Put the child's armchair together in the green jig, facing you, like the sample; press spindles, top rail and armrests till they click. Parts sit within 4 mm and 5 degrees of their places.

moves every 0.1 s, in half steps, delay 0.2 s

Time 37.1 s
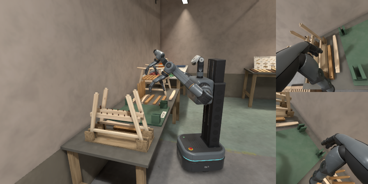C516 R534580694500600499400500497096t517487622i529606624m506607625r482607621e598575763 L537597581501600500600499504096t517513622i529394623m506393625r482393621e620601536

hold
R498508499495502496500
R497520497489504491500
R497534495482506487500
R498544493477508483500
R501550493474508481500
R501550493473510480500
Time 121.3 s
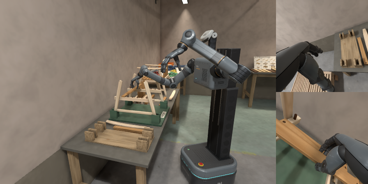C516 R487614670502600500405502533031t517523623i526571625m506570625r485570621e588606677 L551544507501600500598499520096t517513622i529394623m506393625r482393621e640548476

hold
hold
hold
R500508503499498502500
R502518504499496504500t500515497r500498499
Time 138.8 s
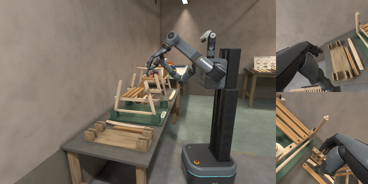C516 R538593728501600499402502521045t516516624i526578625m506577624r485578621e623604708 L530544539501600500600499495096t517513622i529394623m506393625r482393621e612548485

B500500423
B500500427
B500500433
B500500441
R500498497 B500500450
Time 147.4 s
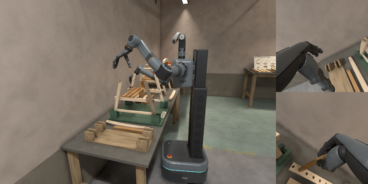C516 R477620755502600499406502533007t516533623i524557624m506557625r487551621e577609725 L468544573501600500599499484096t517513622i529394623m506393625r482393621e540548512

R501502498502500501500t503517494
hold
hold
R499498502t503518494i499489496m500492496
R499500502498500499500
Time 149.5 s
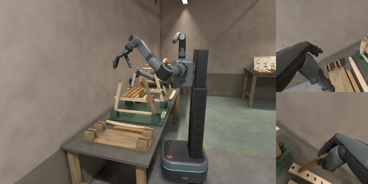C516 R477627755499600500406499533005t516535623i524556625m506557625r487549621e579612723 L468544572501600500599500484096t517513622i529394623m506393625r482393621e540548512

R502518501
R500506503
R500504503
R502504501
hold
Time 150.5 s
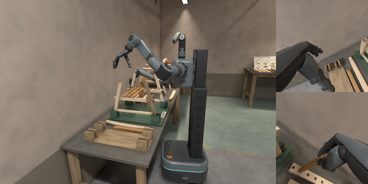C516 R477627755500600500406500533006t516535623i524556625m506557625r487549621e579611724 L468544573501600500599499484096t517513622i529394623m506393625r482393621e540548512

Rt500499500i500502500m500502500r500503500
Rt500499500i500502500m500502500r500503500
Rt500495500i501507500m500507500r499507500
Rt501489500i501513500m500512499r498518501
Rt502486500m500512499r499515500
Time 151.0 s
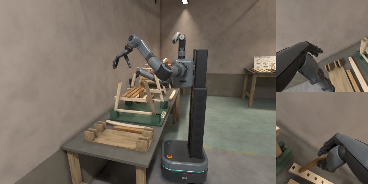C516 R477627756500600500406500533011t515532623i525559625m506560625r487552621e579611724 L468544573501600500599499484096t517513622i529394623m506393625r482393621e540548512

Rt502487500m500507500
Rt501496500m500502500r499507499
Rt500502500
hold
Rr500501500
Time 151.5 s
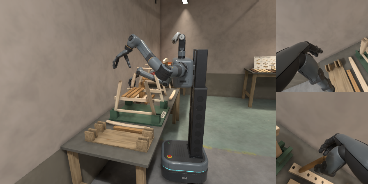C516 R477628756500600500406500533039t517517623i526572625m506573625r485569621e579611724 L468544573501600500599499484096t517513622i529394623m506393625r482393621e540548512

R500496500t500502500
R500478500
R500458500
R500444500
R503440500
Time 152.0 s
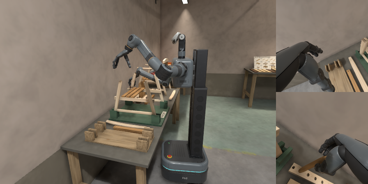C516 R477626756500600500406501533034t517521623i526572625m506572625r485572621e579611724 L467544573501600500599499484096t517513622i529394623m506393625r482393621e540548512

R510450503
R521462510
R537480515
R553492521498500499500
R566502527
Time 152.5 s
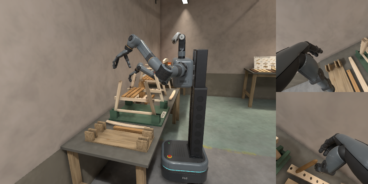C516 R479613757500600500406500533034t517521623i526572625m506572625r485572621e576608727 L467544573501600500599499484096t517513622i529394623m506393625r482393621e540548512

R572508529
R567514526
R553514518500500497500
R529510512
hold
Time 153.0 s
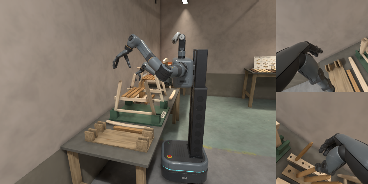C516 R496613763500600499406501533034t517521623i526572625m506572625r485572621e589611728 L468544573501600500599499484096t517513622i529394623m506393625r482393621e540548512

hold
hold
R501516498500502500500
R501534498
R501546498
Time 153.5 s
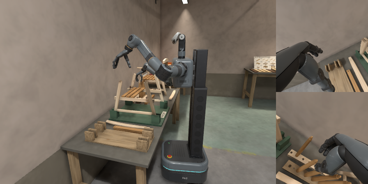C516 R499614765502600499406502533034t517521623i526572625m506572625r485572621e592612728 L467544573501600500599499484096t517513622i529394623m506393625r482393621e540548512

R500546500
R498544499
R500538500
R500522500
hold
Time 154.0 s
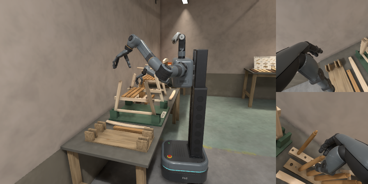C516 R499625764501600499406502534034t517521623i526572625m506572625r485572621e595615724 L468544573501600500599499484096t517513622i529394623m506393625r482393621e540548512

hold
hold
Rt499504500i499494500m500495500r500495500
hold
Ri499494500m500495500
Rt500503501i499494500m500495500r500495500
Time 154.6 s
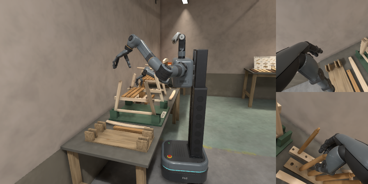C516 R499628764501600499406502534030t517523623i526569625m506570625r485570621e596615723 L468544573501600500599499484096t517513622i529394623m506393625r482393621e540548512

Rt500503501i499494500m500495500
Rt500504500i499494500m500495500r500495500
Rt500506500i499494500m500495500r500495500
Rt500506500m500495500r500495500
Rt500505500m500495500r500495500
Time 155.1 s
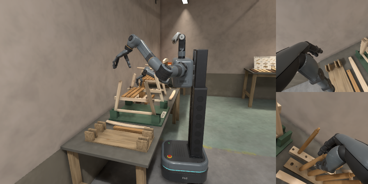C516 R499628764501600499406502534017t517528624i525560625m506562625r486563621e596615723 L468544573501600500599499484096t517513622i529394623m506393625r482393621e540548512

Rt501505498i500495498m500499499r501493500
Rt502513495i499490496m500498498r501494500
Rt503521492i499486494m500496497
R500490500t503522492i499486495
R500470500t503522491i499485494m500494497
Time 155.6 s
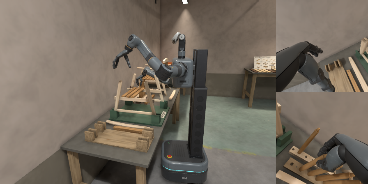C516 R499628764501600499406502534008t516533623i524557625m506558624r487554621e596615723 L467544573501600500599499484096t517513622i529394623m506393625r482393621e540548512

R500456500t504523491i499484494m500493497r500499500
R498454499m500492497
R489466501r500499500
R475480505
R457494508t504521492
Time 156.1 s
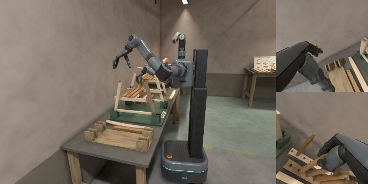C516 R499620764501600499406502534006t516535622i524556625m506559624r487553621e594613726 L468544573501600500599499484096t517513622i529394623m506393625r482393621e540548512

R441504511t504520493i499486494m500493497
R437508512t504517494i499488495m500494497
R441508511
R457506508t504519493i499487494m500493497
R481502504
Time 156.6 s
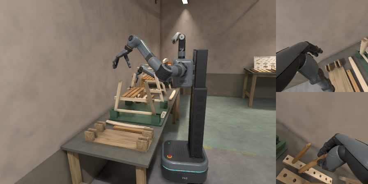C516 R486619767502600499406502534006t516534623i524556625m506558624r487552621e583609728 L467544573501600500599499484096t517513622i529394623m506393625r482393621e540548512

R497500500
Rt504520492i499486494
Rt504521492i499485494
R500504500502502504500m500492497
R501508498502502507500t505522492
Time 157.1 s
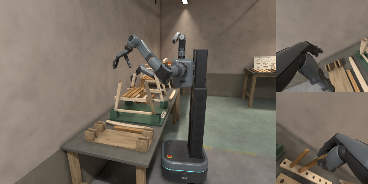C516 R482620768502600499406502534006t516535623i524556624m506558624r487552621e579607729 L468544573501600500599499484096t517513622i529394623m506393625r482393621e540548512

R501508498500500506500
R501504498t504521492
Rt504520493
Rt504519493i499486494m500493496
R500498500
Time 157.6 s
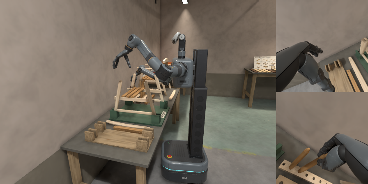C516 R482622768498600500406498534006t516535623i524556625m506558624r487552621e581609728 L468544573501600500599499484096t517513622i529394623m506393625r482393621e540548512

R500498500502500501500t504517494i499487495m500493497
Rt504518494
R500506500502500501500t504519493i499486494
R500520500
R500524500t503518494
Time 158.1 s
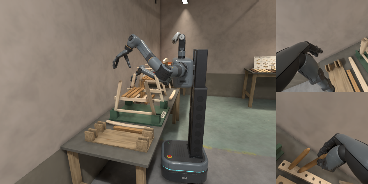C516 R482622768497600500406497534006t517534623i524556625m506558624r487552621e581609727 L468544573501600500599499484096t517513622i529394623m506393625r482393621e540548512

hold
hold
Rt503519493i499487495
hold
R500504500
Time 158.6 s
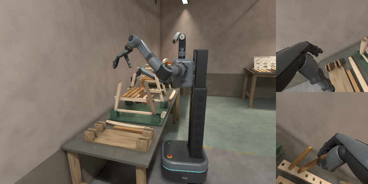C516 R481624767497600501406496534006t517534623i524556624m506558624r487552621e582610727 L468544572501600500599499484096t517513622i529394623m506393625r482393621e540548512

R500494500500500500500
R500488500
Rt503517494i499488495m500494497
Rt503512496i499490496m500495497
hold
Rm500495498
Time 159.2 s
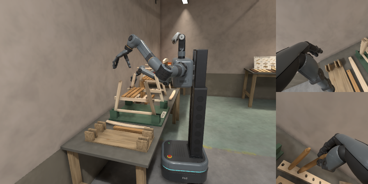C516 R481622767497600501406496534006t517534623i524556625m506558624r487552621e582610727 L467544573501600500599499484096t517513622i529394623m506393625r482393621e540548512

R500498500t502514495
R501496498498500499500t502516495i499489496
hold
R501498498498500499500
hold
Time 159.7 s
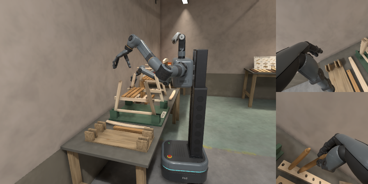C516 R482622767497600501406497534007t517534623i524556625m506558624r487552621e581609727 L467544573501600500599499484096t517513622i529394623m506393625r482393621e540548512

hold
hold
R500502500499500502500t502514496i499490496
R500514500
R503524500
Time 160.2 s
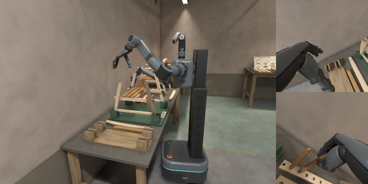C516 R482622767497600500406498534007t517534623i524556625m506558624r487552621e581609727 L467544573501600500599499484096t517513622i529394623m506393625r482393621e540548512

R501520498
hold
Rt503517494i499489495
Rt503519493i499488495m500494497
R500510503t503521492i499487495
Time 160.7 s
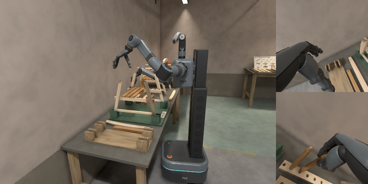C516 R482624767496600500406496534007t516533623i524556625m506558624r487552621e582610727 L468544572501600500599499484096t517513622i529394623m506393625r482393621e540548512

R502500501t503522491i499486494m500493496
R500490500t504523491i499485494
Rm500492496
R500492500t503516495i499488495m500493497
Rt503514496i499489496m500494498
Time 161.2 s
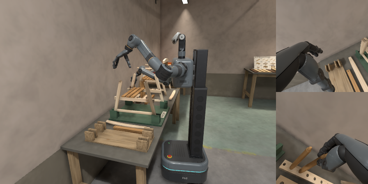C516 R482623767497600499406497534006t516535623i524556625m506558624r487552621e582610727 L468544573501600500599499484096t517513622i529394623m506393625r482393621e540548512

hold
Rt502513496i499490496
R500498500500500503500i499491496m500495498
R501498498t502512496
R501510498i499492497m500496498
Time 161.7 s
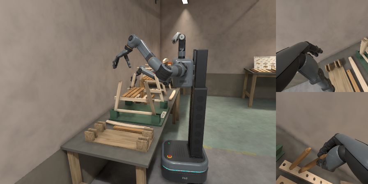C516 R482622767497600499406497534007t517533623i524556625m506558624r487552621e581609727 L468544573501600500599499484096t517513622i529394623m506393625r482393621e540548512

R501522498i499491497
R500520500t502514496i499490497m500495498
Rt502516495i499489496
Rt503520492i499487494m500493497
Rt503522492i499486494
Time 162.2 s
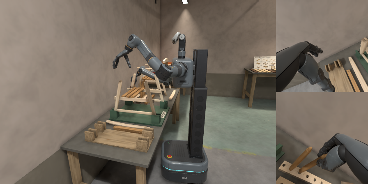C516 R482624767495600500406495534007t517534623i524556625m506558624r487552621e582610726 L468544573501600500599499484096t517513622i529394623m506393625r482393621e540548512

R502510501t503523491
R501500498t503523491i499485494m500492497
R501490498500500500500
R500490500m500492496
Rt503515495i499489496m500493497
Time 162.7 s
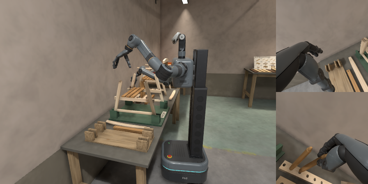C516 R482623767495600500406496534006t516534623i524555625m506558624r487552621e582610726 L468544573501600500599499484096t517513622i529394623m506393625r482393621e540548512

Rt503512496i499491496m500494497
R500498500m500495498
Rt502511497i499492497
R499496502t502512497
Rt503515495i499490496
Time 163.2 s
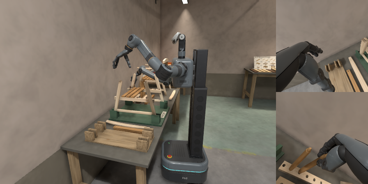C516 R482622767495600500406495534007t516533623i524556624m506558624r487552621e582610727 L468544573501600500599499484096t517513622i529394623m506393625r482393621e540548512

R500510500
R501522498
R501520498i499491496
Rt502516495i499490496m500494497
Rt503519493i499487495m500493497
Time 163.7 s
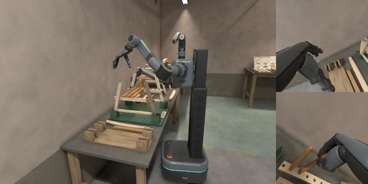C516 R482624767494600500406495534006t517534623i524555624m506558624r487552621e583611726 L468544573501600500599499484096t517513622i529394623m506393625r482393621e540548512

Rt503523491i499485494m500492496
Rt504524490
Ri499485493
Rt504524491m500491496
Rt504523491
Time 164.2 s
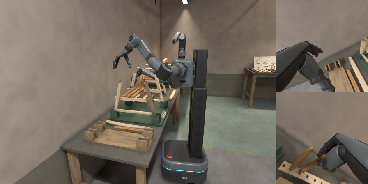C516 R482624767494600500406494534006t516535623i524555624m506558624r487552621e583611726 L468544573501600500599499484096t517513622i529394623m506393625r482393621e540548512

hold
hold
Rt504522492i499486494
hold
hold
hold
Rt504521492m500492496
hold
hold
hold
hold
Rt504522491m500491496
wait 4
Rt504523491i499485493
hold
hold
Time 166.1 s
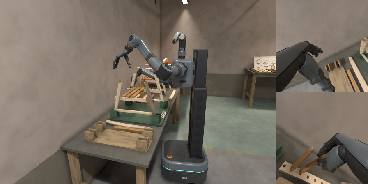C516 R482624767494600500406494534006t516534622i524555624m506558623r487552621e583611726 L468544573501600500599499484096t517513622i529394623m506393625r482393621e540548512

Ri499485494
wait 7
Rt504522492
hold
hold
hold
hold
hold
Rt504521492i499486494
hold
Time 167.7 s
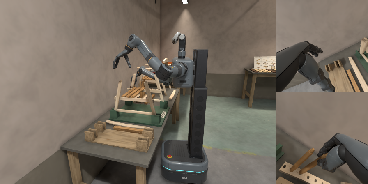C516 R482624767494600500406494534006t516534623i524555624m506558623r487552621e583611726 L468544573501600500599499484096t517513622i529394623m506393625r482393621e540548512

hold
hold
hold
hold
hold
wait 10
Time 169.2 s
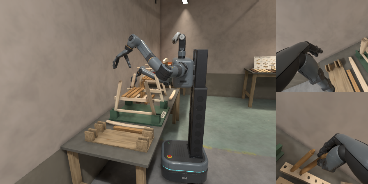C516 R482624767494600500406494534006t516534623i524555624m506558623r487552621e583611726 L468544573501600500599499484096t517513622i529394623m506393625r482393621e540548512

R500502500
R500496500
R499496502500500500500
Rt503514496i499490496m500493498
hold
Rt503514496m500494497
R502498501t503514496i499491496m500495497
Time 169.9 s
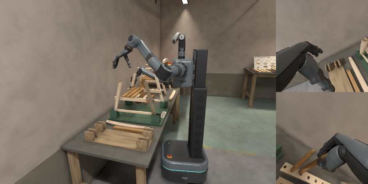C516 R482623767495600500406495534006t516534623i524555624m506558624r487552621e583610726 L467544573501600500599499484096t517513622i529394623m506393625r482393621e540548512

R505498504t503513496
R508496509i499492497
R509496511t502514496i499491497
R509496511t502516495i499490496
Ri499489496
